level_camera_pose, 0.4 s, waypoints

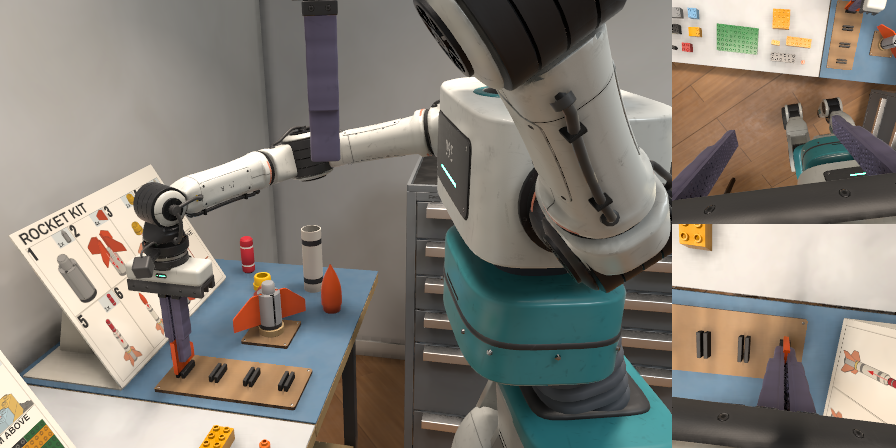R -275 540 847, 0 100 0, -96 -1 27, 2. L -13 118 568, 0 100 0, -1 0 100, 128. Base. Camera 590, -1 35 93, 100 3 0
R431635462500600500404499527002 L497530392500600500499500600128 B500500500

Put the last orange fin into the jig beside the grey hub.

R440629467500600500428500570000
